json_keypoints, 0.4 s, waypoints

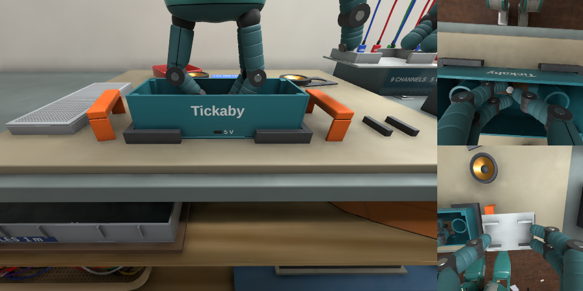R 398 -168 112, 0 0 -100, 0 -100 0, 54, tips 0 -35 145, 12 36 146, -12 36 147. L 396 2 36, -1 -1 -100, -1 100 -1, 1, tips 0 11 145, 12 -11 146, -12 -3 145. Base. Head 0 33. Camera 191 0 117, 83 0 -55, 0 -100 0
{"right": {"points": [398.3, -168.1, 232.1, 398.4, -130.7, 112.2, 398.5, -204.7, 112.0], "thumb": [0.0, -35.5, 145.5], "index": [11.5, 35.6, 146.2], "middle": [-11.5, 35.6, 146.7]}, "left": {"points": [396.5, 3.4, 155.8, 395.7, 12.2, 35.7, 395.9, -8.6, 36.0], "thumb": [0.0, 11.1, 144.6], "index": [11.5, -10.9, 146.4], "middle": [-11.5, -2.8, 144.5]}, "base": [0.0, 0.0, 0.000], "head": [0.001, 0.584]}

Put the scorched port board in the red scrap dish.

{"right": {"points": [399.2, -167.9, 232.3, 398.6, -137.9, 112.4, 398.8, -197.2, 112.2], "thumb": [0.0, -19.0, 141.8], "index": [11.5, 25.9, 144.5], "middle": [-11.5, 22.3, 144.5]}, "left": {"points": [396.2, 2.5, 175.4, 395.6, 11.8, 55.3, 395.7, -8.2, 55.4], "thumb": [0.0, 2.0, 140.9], "index": [11.5, 0.5, 142.5], "middle": [-11.5, 0.1, 143.2]}, "base": [-0.2, 0.1, 0.000]}
